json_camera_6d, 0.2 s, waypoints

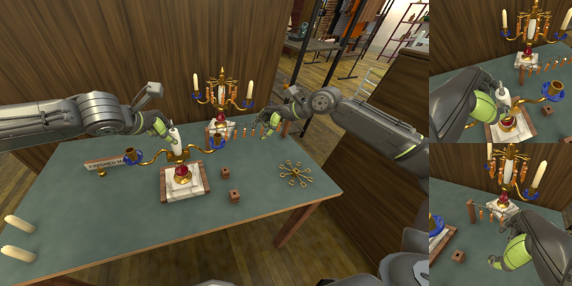R 162 -43 600, -48 73 48, -26 -65 72, 33, tips 15 14 124, 16 79 126, 6 43 74, -10 40 66, -21 39 59. L -126 -19 503, 48 56 68, 26 65 -72, 13, tips 15 -28 124, 16 -68 125, 6 -45 63, -10 -43 56, -22 -42 51. Base. Head -15 42. Camera 571, 0 -74 -67
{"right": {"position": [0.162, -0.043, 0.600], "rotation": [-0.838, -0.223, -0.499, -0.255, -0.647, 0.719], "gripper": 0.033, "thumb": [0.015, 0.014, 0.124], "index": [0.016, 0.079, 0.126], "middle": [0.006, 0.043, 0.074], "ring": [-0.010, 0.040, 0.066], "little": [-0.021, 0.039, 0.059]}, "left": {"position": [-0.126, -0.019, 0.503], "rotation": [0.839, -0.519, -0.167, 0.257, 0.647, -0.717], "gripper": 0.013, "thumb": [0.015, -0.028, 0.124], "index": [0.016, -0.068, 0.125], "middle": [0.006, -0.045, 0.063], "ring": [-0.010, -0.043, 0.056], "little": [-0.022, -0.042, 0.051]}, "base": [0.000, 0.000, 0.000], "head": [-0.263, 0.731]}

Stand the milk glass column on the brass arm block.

{"right": {"position": [0.162, -0.043, 0.600], "rotation": [-0.838, -0.222, -0.498, -0.255, -0.647, 0.719], "gripper": 0.023, "thumb": [0.015, 0.019, 0.124], "index": [0.016, 0.074, 0.126], "middle": [0.006, 0.043, 0.074], "ring": [-0.010, 0.041, 0.066], "little": [-0.021, 0.039, 0.059]}, "left": {"position": [-0.126, -0.019, 0.502], "rotation": [0.839, -0.519, -0.167, 0.257, 0.648, -0.717], "gripper": 0.011, "thumb": [0.015, -0.027, 0.124], "index": [0.016, -0.069, 0.125], "middle": [0.006, -0.045, 0.062], "ring": [-0.011, -0.042, 0.056], "little": [-0.022, -0.042, 0.050]}, "base": [0.000, 0.000, 0.000], "head": [-0.262, 0.731]}
